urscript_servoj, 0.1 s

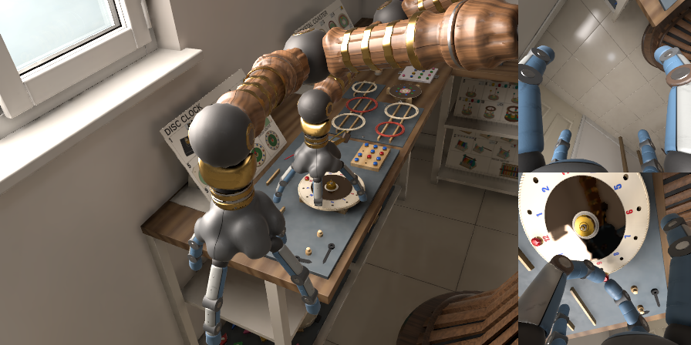R joints 20 63 -104 100 60 -82 -27, 538 64 62, 0 1 -100, -38 92 0, 6, tips 0 -12 164, 118 0 176, 0 14 164, -115 0 177. L joints -18 74 88 124 -77 -101 -14, 446 550 291, 0 0 -100, 0 -100 0, 195, tips 0 110 179, 110 0 179, 0 -110 179, -110 0 179. Torso joints 434. Camera 141 940 867, 45 -67 -59, -87 -48 -11
servoj([0.3570, 1.0969, -1.8118, 1.7530, 1.0525, -1.4382, -0.4760]) # right
rq_move(247) # right
set_thumb([0.000, -0.012, 0.164]) # right
set_index([0.118, 0.000, 0.176]) # right
set_middle([0.000, 0.014, 0.164]) # right
set_ring([-0.115, 0.000, 0.177]) # right
servoj([-0.3202, 1.2872, 1.5357, 2.1651, -1.3494, -1.7571, -0.2486]) # left
rq_move(0) # left
set_thumb([0.000, 0.110, 0.179]) # left
set_index([0.110, 0.000, 0.179]) # left
set_middle([0.000, -0.110, 0.179]) # left
set_ring([-0.110, 0.000, 0.179]) # left
set_torso([0.434])

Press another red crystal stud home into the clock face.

servoj([0.3603, 1.0931, -1.8058, 1.7423, 1.0520, -1.4479, -0.4507]) # right
rq_move(255) # right
set_thumb([0.000, -0.005, 0.159]) # right
set_index([0.116, 0.000, 0.177]) # right
set_middle([0.000, 0.004, 0.157]) # right
